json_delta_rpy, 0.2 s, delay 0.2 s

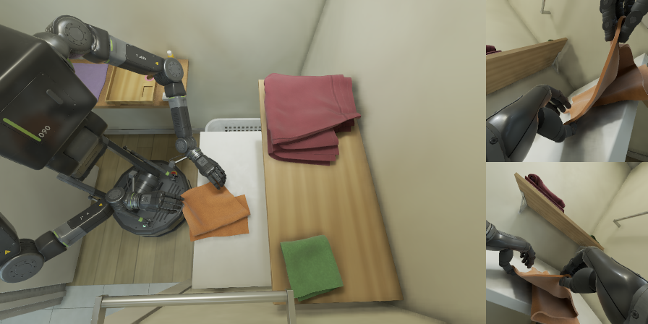R 405 -31 106, 75 28 -60, 57 18 80, 0, tips 16 39 126, 21 55 126, 4 49 126, -12 48 122, -28 49 109. L 496 102 33, 65 -29 -70, -64 28 -71, 31, tips 16 -26 124, 21 -71 125, 4 -71 125, -12 -68 122, -27 -70 109. Base. Camera 692 -132 987, -13 37 -92, 92 38 3

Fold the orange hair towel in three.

{"left": {"position": {"x": -0.6, "y": 0.2, "z": -0.7}, "grip": 0.23, "thumb": {"thumb_x": -0.2, "thumb_y": -6.3, "thumb_z": -0.8}, "index": {"index_x": 0.0, "index_y": 2.7, "index_z": 0.0}, "middle": {"middle_x": -0.1, "middle_y": 1.5, "middle_z": 0.0}, "ring": {"ring_x": 0.0, "ring_y": 1.7, "ring_z": 0.0}, "little": {"little_x": -0.1, "little_y": 2.3, "little_z": 0.0}}}
